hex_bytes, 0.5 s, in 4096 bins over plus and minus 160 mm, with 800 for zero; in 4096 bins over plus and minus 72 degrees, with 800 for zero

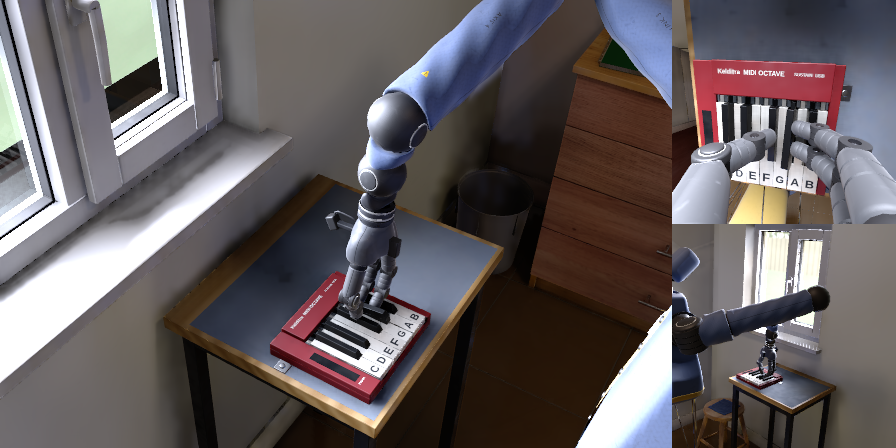R 68 1040 1012, -8 99 -11, 53 13 84, 18, tips 0 -22 177, 15 19 178, -15 19 178. Base. Camera 1098, 1 65 76, 100 -2 0

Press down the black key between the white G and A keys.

7FF839809800800800E208008117FB80082180B800823810800800800
